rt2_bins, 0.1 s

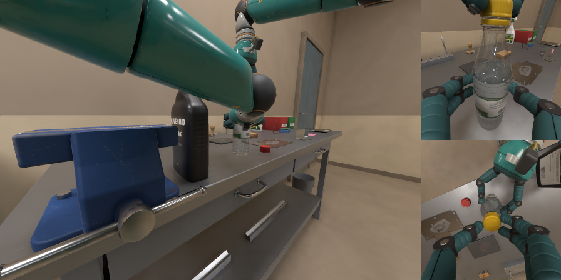R 490 -467 223, 0 0 -100, 33 94 0, 25, tips 0 -21 146, 12 23 148, -12 20 147. L 481 -456 112, 66 -70 -27, -73 -68 -1, 53, tips 0 36 145, 12 -34 146, -12 -34 146. Camera 174 -59 140, 76 -63 -17, -64 -77 0

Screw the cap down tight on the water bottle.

0 128 128 128 128 128 128 234 128 131 128 128 126 127 128 128 128 128 128 128 128 128 128 177 128 128 128 128 128 128 128 128 128
